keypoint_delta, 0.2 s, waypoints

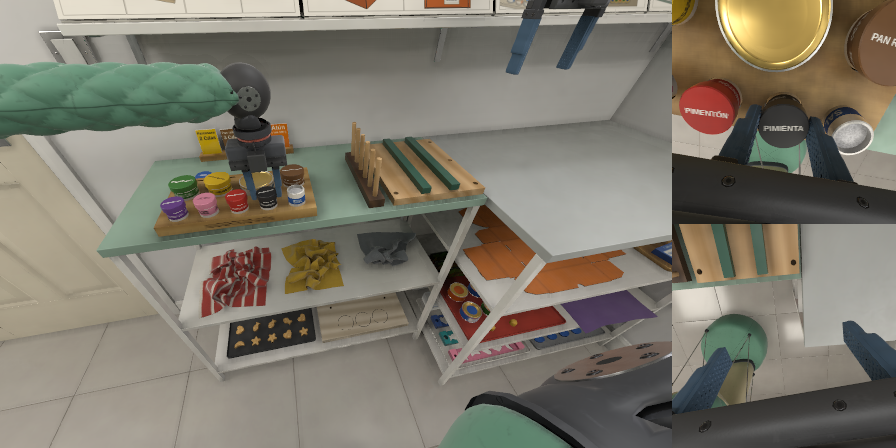R 356 90 519, 0 100 0, 94 0 34, 110. L -159 335 484, 0 100 0, 98 0 20, 45. Base. Camera 398, 0 67 75, 100 0 0

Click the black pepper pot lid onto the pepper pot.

R500500501 L499500500511500502491500498 B500500500
